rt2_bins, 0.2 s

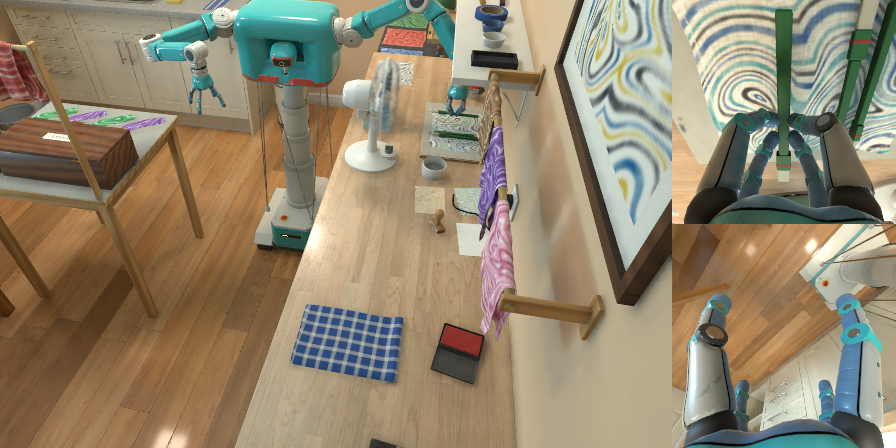R 373 -257 1025, 0 0 -100, 1 100 0, 126, tips 0 -73 123, 72 0 123, 0 72 123, -72 0 123. L 175 744 983, 1 1 -100, 72 69 1, 16, tips 0 14 122, 15 0 123, 0 -15 122, -14 0 122. Base. Camera 1994 627 2011, -71 -15 -69, -20 98 -1

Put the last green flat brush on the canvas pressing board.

0 128 128 128 128 128 128 0 128 128 128 128 128 128 128 128 128 128 128 128 150 134 126 128 128 132 254 128 128 128 128 128 128 128 128 128 128 128 128 128 128 128
